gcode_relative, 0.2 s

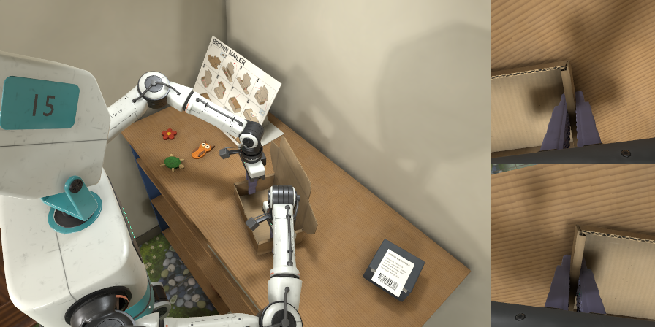R 502 -98 16, -1 0 -100, 19 98 0, 9. L 545 128 25, 0 0 -100, 19 98 0, 9. Base. Camera 180 -496 979, 32 58 -75, 87 -49 0

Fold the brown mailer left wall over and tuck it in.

T1 G91 G1 X19.7 Y17.1 Z-0.1 A-0.1 B0.1 C4.1 S6.6
T2 G91 G1 X4.4 Y19.1 Z0.4 A-0.3 B0.3 C3.8 S4.8
